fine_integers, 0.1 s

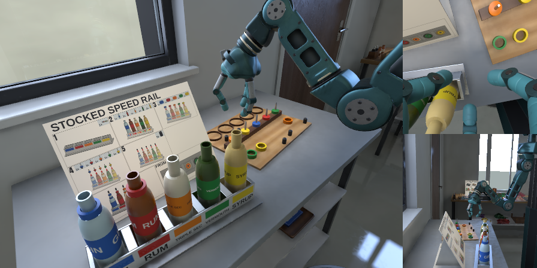R 485 -72 233, 6 -2 -100, -93 -36 -5, 49, tips 0 -33 152, 29 17 152, -28 16 152. Base. Camera 293 481 503, 42 -74 -52, -89 -46 -6
48498,-7226,23298,-25693,17691,-1004,4883,0,-3269,15250,2861,1652,15229,-2807,1621,15208,0,0,0

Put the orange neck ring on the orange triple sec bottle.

47316,-12318,21392,-25590,17785,-1192,4889,0,-3289,15254,2838,1608,15239,-2777,1572,15215,-11,1,1
